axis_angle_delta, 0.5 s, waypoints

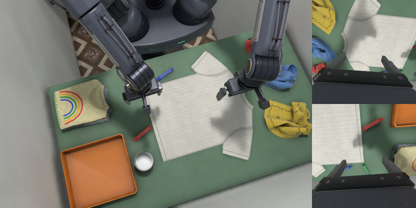R 402 -175 143, 0 0 -100, 2 -100 0, 110. L 496 144 193, 0 0 -100, 0 -100 0, 110. Base. Camera 653 -196 984, -24 7 -97, 29 96 0

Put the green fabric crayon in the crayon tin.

right position: -7.1 -0.2 -3.2; rotation: 0.00 0.00 1.00 13.1; gripper: 4.5
left position: 0.0 0.0 0.0; rotation: -0.05 -1.00 -0.01 0.1
base: 0.0 0.0 0.0
